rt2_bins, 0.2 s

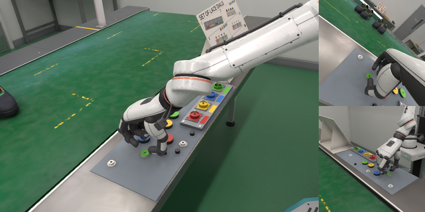R 626 441 20, 4 -1 -100, 99 16 4, 19, tips 24 38 155, 24 95 156, 9 61 105, -14 57 94, -31 56 84. Camera 183 839 551, 57 -61 -55, -76 -65 -6

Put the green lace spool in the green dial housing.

0 128 130 123 128 128 128 220 128 128 128 128 128 128 128 128 128 128 128 128 128 128 128
